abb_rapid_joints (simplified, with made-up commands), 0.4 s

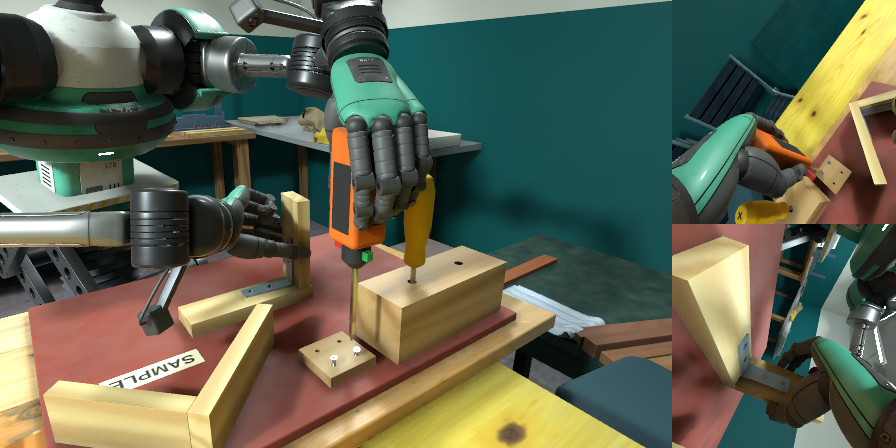R joints 66 42 -69 92 -43 61 21, 487 20 90, 37 85 -38, -92 40 2, 48, tips 15 15 125, 24 77 125, 6 78 125, -10 40 67, -22 39 60. L joints 97 11 -72 64 71 -69 12, 645 -60 193, -2 2 -100, -76 64 2, 33, tips 29 -27 123, 19 -77 125, 4 -71 125, -12 -67 121, -28 -71 109. Torso joints 194. Base. Camera 862 -392 312, -55 76 -33, 81 59 0
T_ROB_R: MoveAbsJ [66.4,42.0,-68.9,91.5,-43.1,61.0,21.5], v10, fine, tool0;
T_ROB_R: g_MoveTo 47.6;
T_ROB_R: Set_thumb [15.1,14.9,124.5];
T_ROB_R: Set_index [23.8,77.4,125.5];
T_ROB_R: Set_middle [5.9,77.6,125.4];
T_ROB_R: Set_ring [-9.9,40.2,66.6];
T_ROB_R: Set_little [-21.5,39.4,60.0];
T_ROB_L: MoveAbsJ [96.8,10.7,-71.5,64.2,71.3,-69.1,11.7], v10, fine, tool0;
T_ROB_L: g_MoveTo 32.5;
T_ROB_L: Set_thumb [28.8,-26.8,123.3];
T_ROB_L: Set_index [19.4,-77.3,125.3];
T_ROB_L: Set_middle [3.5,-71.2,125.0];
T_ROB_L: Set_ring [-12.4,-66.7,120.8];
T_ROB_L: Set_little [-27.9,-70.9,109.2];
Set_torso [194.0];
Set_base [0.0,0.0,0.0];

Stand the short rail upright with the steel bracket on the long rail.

T_ROB_R: MoveAbsJ [66.4,42.0,-68.9,91.6,-43.1,61.0,21.5], v10, fine, tool0;
T_ROB_R: g_MoveTo 32.8;
T_ROB_R: Set_thumb [15.1,17.8,124.4];
T_ROB_R: Set_index [23.7,76.6,125.5];
T_ROB_R: Set_middle [5.9,75.6,125.6];
T_ROB_R: Set_ring [-9.9,41.2,62.6];
T_ROB_R: Set_little [-20.7,39.4,57.0];
T_ROB_L: MoveAbsJ [96.9,10.7,-71.5,64.3,71.3,-69.2,11.8], v10, fine, tool0;
T_ROB_L: g_MoveTo 17.5;
T_ROB_L: Set_thumb [25.0,-65.9,104.2];
T_ROB_L: Set_index [20.2,-52.9,119.9];
T_ROB_L: Set_middle [4.7,-56.8,119.1];
T_ROB_L: Set_ring [-12.4,-65.9,120.6];
T_ROB_L: Set_little [-27.8,-70.7,109.1];
Set_base [0.0,0.1,0.0];
